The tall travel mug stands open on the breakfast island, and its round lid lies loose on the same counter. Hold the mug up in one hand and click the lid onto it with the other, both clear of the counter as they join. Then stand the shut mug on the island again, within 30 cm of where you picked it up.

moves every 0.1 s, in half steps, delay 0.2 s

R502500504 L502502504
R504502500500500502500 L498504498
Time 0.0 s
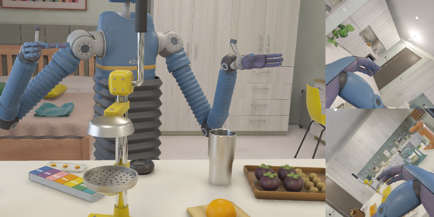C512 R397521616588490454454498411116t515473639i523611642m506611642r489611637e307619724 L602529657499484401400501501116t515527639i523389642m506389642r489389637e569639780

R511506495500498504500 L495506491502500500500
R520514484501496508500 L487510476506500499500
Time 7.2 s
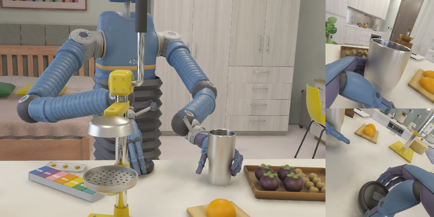C512 R485608545526597500505499400088t515486640i523589642m506590642r490588637e369585637 L541600523497549413401510509081t515510642i523413642m506413642r490412637e548573691

R500494502t500513506i499491499m500496499 L502494502500502500500i500505500
R500484502i499491499m500495499 L504492502500504500500t500496501i500501500m500501500e501480494
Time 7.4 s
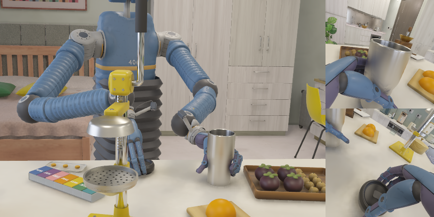C512 R485608545526597500505499400087t515488642i523590642m506591642r490586637e369585637 L541600523497549413401511509078t515509641i523416642m506415642r490413638e549572691

R502464502498500498500 L503488504500506500500t500490503i500501500m500502500r500501500
R503446504498500496500m500496500e509488491 L503480506500510500500t501486503i500503499m500503499r500502500
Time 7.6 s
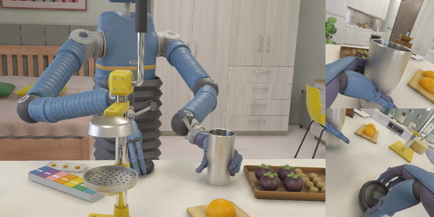C512 R485607545526597500505499400081t515493645i523588642m506589642r490584637e369584637 L541599523496549413401511510079t515511641i523418642m506415642r490413637e550570691

R505426505501500494500e514480488 L499474510500514500500t501489503i500506499
R510414503501500494500m500497500e518472484 L494472513500518500500t501492502m500504499
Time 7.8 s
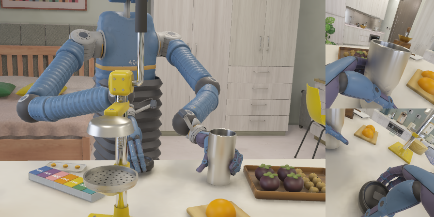C512 R485603545527596500505498400080t515493645i523587642m506588642r490583637e369583636 L541598523494549413401511512076t514507642i523416642m506415642r489413638e553570692

R514400500501500494500e522464481 L490470517498520500500
R520398502501500492500e529462477 L485470522498524500500
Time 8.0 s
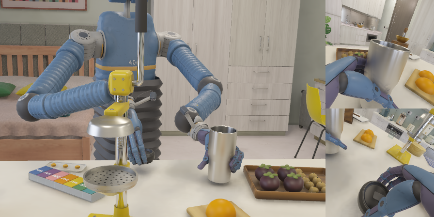C512 R486595545529596500505499400080t515492645i523587642m506588642r490583637e370580635 L541596524490549414402511518075t515505642i523416642m506414642r489413638e557569693

R522398503501500492500e531462478 L481474528500526502500
R524396503499500492500e535460478 L480474530500526500500
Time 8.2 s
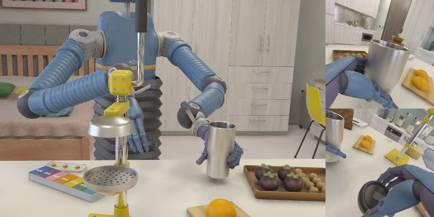C512 R488581545532595500504499400080t515492645i523587642m506588642r490583637e373577633 L538592526481549415404511527075t515505643i523416642m506415642r489413638e562569696

R524396503499500492500e537458478 L476476531498526500500
R524396501501500494500e541454479 L476478531498526500500
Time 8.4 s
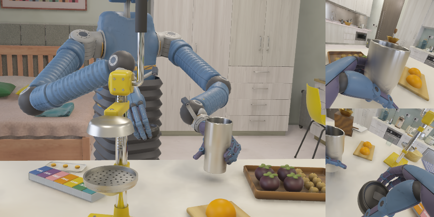C512 R490573545534594501504499400080t515492645i523587642m506588642r490583637e375573631 L536590528475549416407511534074t515505643i523416642m506415642r489413638e568569699

R532402502501500494500e549452478 L476484531500526500500
R546408502499500492500e561456479 L476482529500526500500
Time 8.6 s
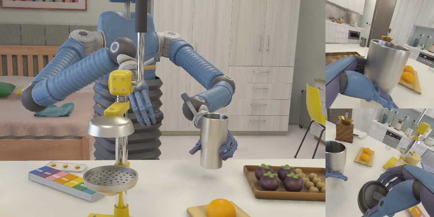C512 R493560545537593501504499400080t515492645i523587642m506588642r490583637e379568629 L532587532466548419411511544074t515505643i523416642m506415642r489413638e572569701

R564428502499500492500 L476484529498526500500
R582452502499500492500 L478484530498526502500
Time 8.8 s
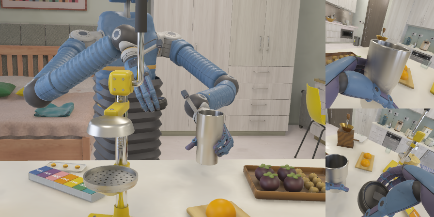C512 R498550545540592501504499400080t515492645i523587642m506588642r490583637e384563627 L529586535459548423416511552074t515505643i523416642m506415642r489413638e576568703

R593478501499500494500 L479486528500524502500
R591500501499500494500 L483486522500520500500
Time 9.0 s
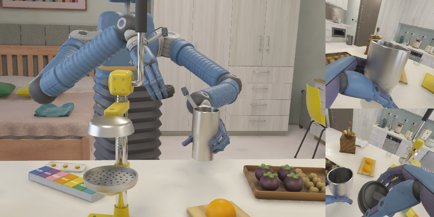C512 R504545545542591501504499400080t515492645i523587642m506588642r490583637e392560625 L527584537453548426419512558074t515505643i523416642m506415642r489413638e580567706

R578512501501500494500e570500502 L484490518500516500500e512472499
R560514501501500494500e560504503 L488492517500512500500
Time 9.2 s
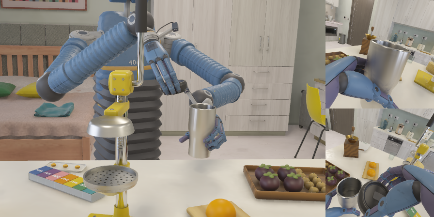C512 R514543544544590501505499400080t515492645i523587642m506588642r490583637e399559625 L525583540447548430424511564074t515505643i523416642m506415642r489413638e582565707

R538512503 L492492513500508500500
R522512503 L495498509500506500500t501494502
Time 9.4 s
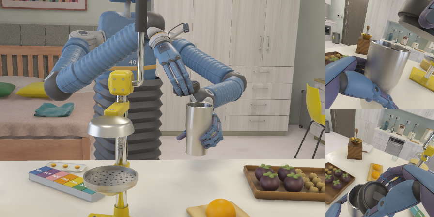C512 R522545544546589502505499400080t515492645i523587642m506588642r490583637e405559625 L523582541444548432428511568074t515505643i523416642m506415642r489413638e584563707

L497496506
R503502504498500498500
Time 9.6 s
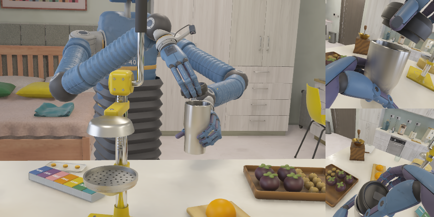C512 R525547544546589501505499400080t515492645i523587642m506588642r490583637e406560625 L522582542442548434430512570074t515505643i523416642m506415642r489413638e585562708

hold
hold
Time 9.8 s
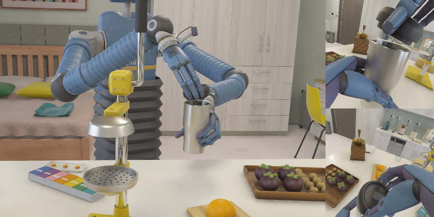C512 R526547544547588501505499400080t515492645i523587642m506588642r490583637e406560625 L522581543441548434430512571074t515505643i523417642m506415642r489413638e585562708

hold
L502500504
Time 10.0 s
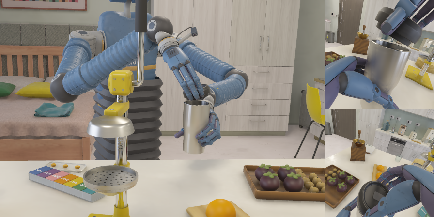C512 R526547544547588501505498400080t515492645i523587642m506588642r490583637e406561625 L522581543441548434430512571074t515505643i523417642m506415642r489413638e585562708

Lt500495501m500503500r500503500
L502500504
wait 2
R502506500500500504500
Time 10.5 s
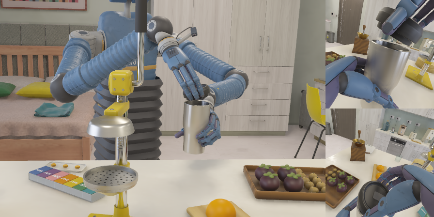C512 R526547544547588501505499400080t515492645i523587642m506588642r490583637e406561625 L522582543441548434430512571074t515506643i523417642m506415642r489414638e585562708

R506512499
R506514501500500504500
R502512504
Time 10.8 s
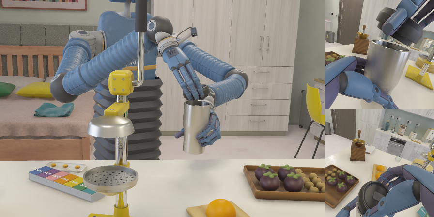C512 R526548543546589501505499400081t515492645i523587642m506588642r490583637e407560625 L522582543441548434430512571074t515506643i523417642m506415642r489414638e585562708

R498510504
R498508504
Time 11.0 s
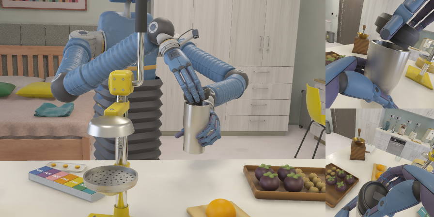C512 R526549543545589501505499400081t515492645i523587642m506588642r490583637e407560625 L522582543441548434430512571074t515506643i523417642m506415642r489414638e585562708

R498506504500500504500
R498506504499500508500
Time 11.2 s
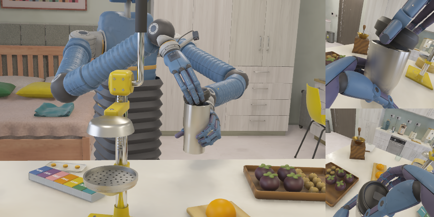C512 R526550543545589501505499400081t515492645i523587642m506588642r490583637e406561626 L522582543441548434430512571074t515506643i523417642m506415642r489414638e585562708

R502504504498500516500
R507506505497500522500
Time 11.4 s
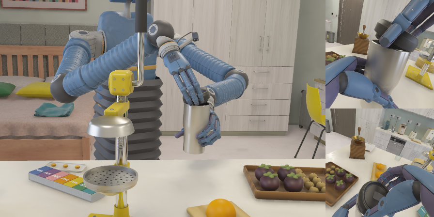C512 R525551543543590501505499400081t515492645i523587642m506588642r490583637e406560625 L522582543441548434430512571074t515506643i523417642m506415642r489414638e585562708

R512504503499500526500t500507501i499493500
R514506504499500526500
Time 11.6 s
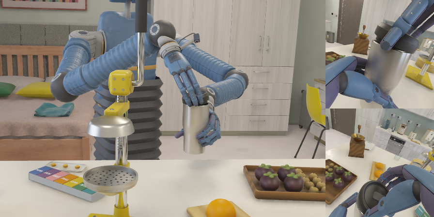C512 R525552543536593500505498400081t515492645i523587642m506588642r490583637e409558625 L522582543442548434430512571074t515506643i523418642m506416642r489414638e585562708

R509502505498500516500
hold
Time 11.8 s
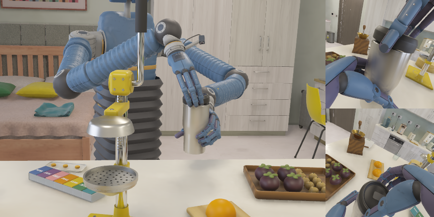C512 R526553543527596500505498400082t515491644i523587642m506588642r490583637e412554624 L522582543441548434430512571074t514506643i523418642m506416642r489414638e585562708

hold
R500500502500500500500
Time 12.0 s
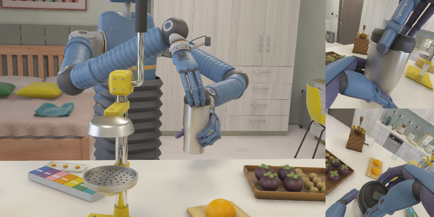C512 R526553543524597499505498400083t515490644i523587642m506588642r490583637e413553624 L522582543441547434430512571074t514506643i523418642m506416642r489414638e585562708

hold
hold
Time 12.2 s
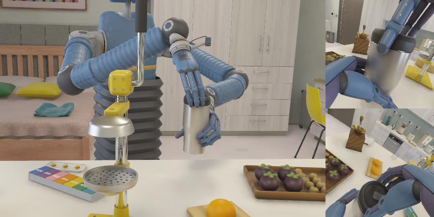C512 R526553543524597500505498400083t515490644i523587642m506588642r490583637e413553624 L522582543441547434430512571074t514506643i523418642m506416642r489414638e585562708

R502508504t500519504i499488499m500495499 Lt502484503i499509499m500505499r500503500
R502516504t501534505i499480498m500491499e512512503 Lt502470504i499517498m500509498r500505499
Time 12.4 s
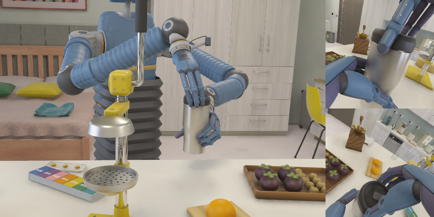C512 R526553543524597500505498400083t515490644i523587642m506588642r490583637e413553624 L522582543441548434430512571074t514506643i523418642m506416642r489414638e585562708

R500526504t501540503i499477496m500489498 Lt503464504i499520497m500511498r500506499
R500534504i498475496m500487498r500494499 Li499521496m500512497r501507499
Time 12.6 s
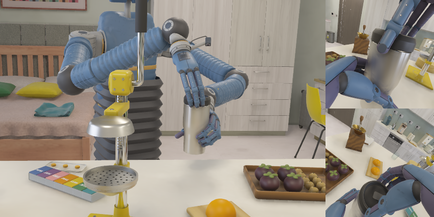C512 R527554543524597500505498400081t515492644i523587642m506588642r490583637e413554625 L522582543441548434430512571073t514505643i522417642m506416642r489414638e585563708

R500538504t500537503r500493499 Li499522496
R500544504t501540504i498476496m500488498r500494499 Lt504464502i499521496r501506499
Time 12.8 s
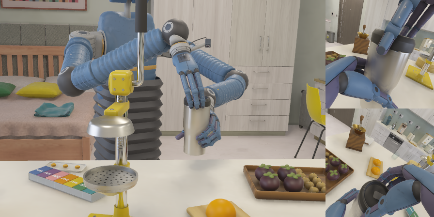C512 R526555543524597499505498400081t515492644i523588642m506589642r490584637e413555625 L522583543441548434430511571069t512501644i522417642m505415643r489413638e585563708

R500546504 Lt504464502
R500546502
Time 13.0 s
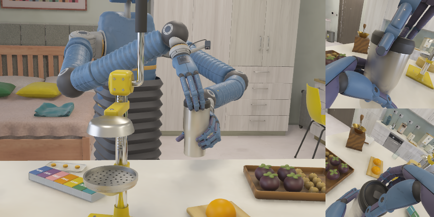C512 R526556544525597499505498400080t516493644i523588642m506589642r489583637e412556625 L522584542441547434430511571069t511500644i522417642m505415643r489413638e584564708

R502544502 Lm501512497r501506499
hold
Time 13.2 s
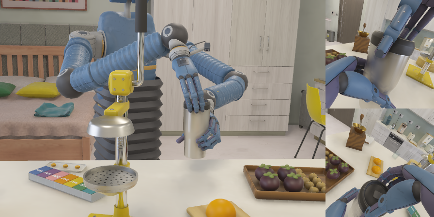C512 R526558544525597499505498400079t517494645i523587642m506588642r489582637e412556625 L522584542441547435430510571068t507499644i520417642m505415643r489412638e584564708

hold
hold
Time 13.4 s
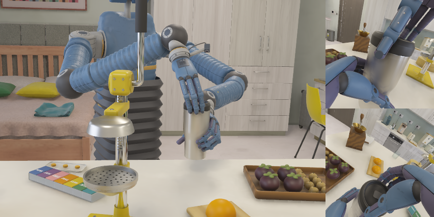C512 R526558543525597499505498400080t517493645i523587642m506588642r489582637e412557625 L522585542441547435430510571068t506499644i520417642m505415643r488411637e584564708

R500530504t499532504i498481498m500491499r500497500
R500524504t498526503i499484498m500492499
R502512502t498522504i499486499m500493500r500498500
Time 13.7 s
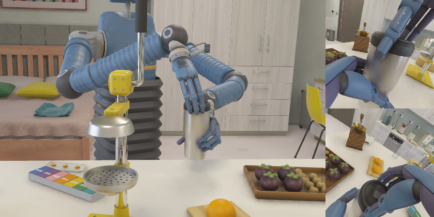C512 R526558543525597499505498400080t517493645i523587642m506588642r489582637e412556625 L522585542441547435430510571068t506499644i520417642m505415643r488411637e584564708

R502504502t498520504i499487499m500494500
R502496504t498518504i499488500m500495500
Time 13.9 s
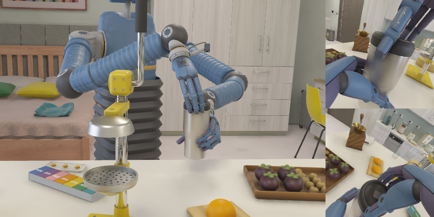C512 R526557543525597499505498400081t517492644i523588642m506588642r489582637e412555625 L522584542441547434430510571068t506499644i520417642m505415642r488411637e584564708

R502492504t498515503i499489500e518496502
R502492502t498513502
